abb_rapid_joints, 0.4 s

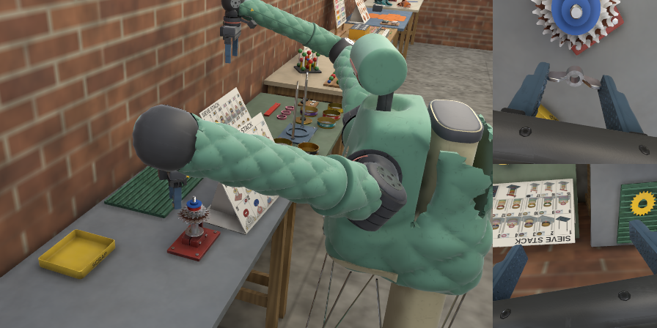R joints 142 77 -116 104 -73 112 -153, 610 -590 1261, 0 0 -100, 0 100 0, 110. L joints 123 37 -123 124 106 -67 107, 614 99 997, 0 0 -100, -52 86 0, 54. Torso joints 617. Base. Camera 188 1299 1738, 16 -88 -44, -98 -20 4
T_ROB_R: MoveAbsJ [142.5,77.4,-115.8,103.7,-73.4,112.0,-153.1], vmax, fine, tool0;
T_ROB_R: g_MoveTo 110.0;
T_ROB_L: MoveAbsJ [123.0,37.2,-122.7,124.1,106.2,-66.9,107.3], vmax, fine, tool0;
T_ROB_L: g_MoveTo 53.6;
Set_torso [617.3];
Set_base [0.0,0.0,0.0];

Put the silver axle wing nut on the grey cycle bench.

T_ROB_R: MoveAbsJ [142.5,77.5,-115.8,103.6,-73.3,112.1,-153.1], vmax, fine, tool0;
T_ROB_L: MoveAbsJ [117.6,39.4,-124.8,120.4,100.8,-65.7,86.0], vmax, fine, tool0;
T_ROB_L: g_MoveTo 45.4;
